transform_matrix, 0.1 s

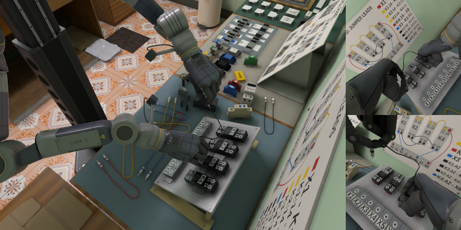R 600 -21 109, 32 35 -88, 88 24 41, 0, tips 18 38 107, 20 52 109, 6 43 74, -10 40 66, -22 40 59. L 553 84 202, 29 -5 -96, -88 37 -29, 0, tips 18 -39 106, 19 -50 108, 7 -45 63, -10 -43 56, -22 -42 51. Base. Camera 746 -315 734, -37 46 -80, 82 58 -5
right matrix: -0.353 0.880 0.318 0.600 0.907 0.238 0.348 -0.021 0.230 0.412 -0.882 0.109; gripper: 0.000; thumb: 0.018 0.038 0.107; index: 0.020 0.052 0.109; middle: 0.006 0.043 0.074; ring: -0.010 0.040 0.066; little: -0.022 0.040 0.059
left matrix: -0.367 -0.884 0.289 0.553 -0.928 0.369 -0.047 0.084 -0.065 -0.286 -0.956 0.202; gripper: 0.000; thumb: 0.018 -0.039 0.106; index: 0.019 -0.050 0.108; middle: 0.007 -0.045 0.063; ring: -0.010 -0.043 0.056; little: -0.022 -0.042 0.051
base: 0.000 0.000 0.000

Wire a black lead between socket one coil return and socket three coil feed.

right matrix: -0.354 0.880 0.318 0.599 0.907 0.239 0.348 -0.020 0.230 0.412 -0.882 0.109; thumb: 0.018 0.042 0.106; index: 0.020 0.050 0.107; ring: -0.010 0.040 0.065
left matrix: -0.367 -0.884 0.290 0.553 -0.928 0.369 -0.047 0.084 -0.065 -0.286 -0.956 0.203; thumb: 0.019 -0.049 0.101; index: 0.021 -0.041 0.101; little: -0.021 -0.042 0.051
